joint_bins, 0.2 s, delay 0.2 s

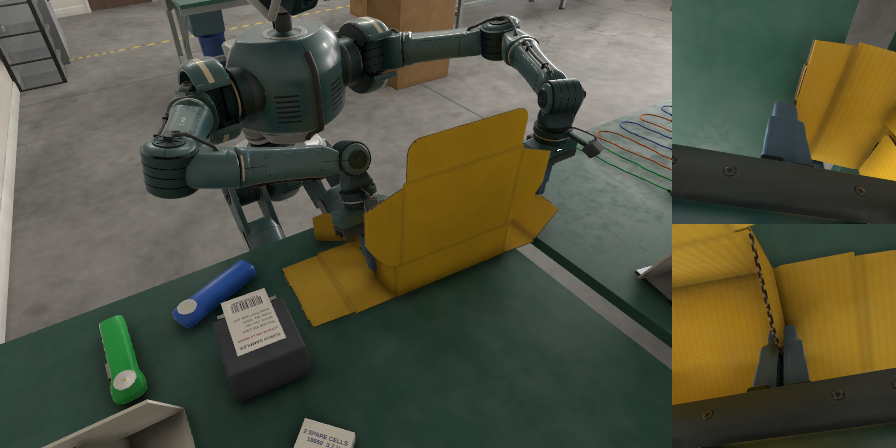R joints 98 31 -103 111 -111 77 -91, 483 -96 830, 40 -3 -92, -9 -100 0, 2. L joints 103 44 -105 78 98 -87 24, 546 299 868, 2 5 -100, -15 -99 -5, 0. Torso joints 265. Base. Camera 969 -480 1441, -65 41 -64, 56 83 -5

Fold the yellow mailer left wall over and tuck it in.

128 128 128 128 128 128 128 0 112 133 140 119 154 135 113 1 128 128 128 128
